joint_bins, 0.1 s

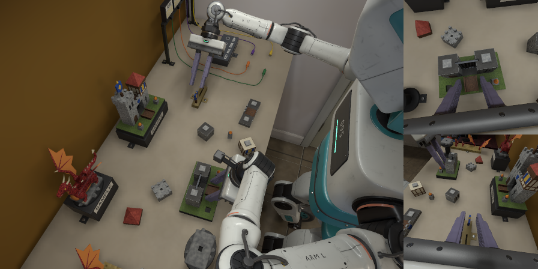R joints 67 38 -43 55 -79 93 -76, 591 -225 951, 4 72 -70, 100 -4 1, 29. L joints 111 33 -122 131 -117 68 106, 420 127 876, 42 0 -91, 2 -100 1, 50. Torso joints 336. Base. Camera 349 447 1715, 17 -51 -84, -95 -31 0

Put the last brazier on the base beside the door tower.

128 128 128 128 128 128 128 58 131 129 130 130 132 129 127 100 128 128 128 128
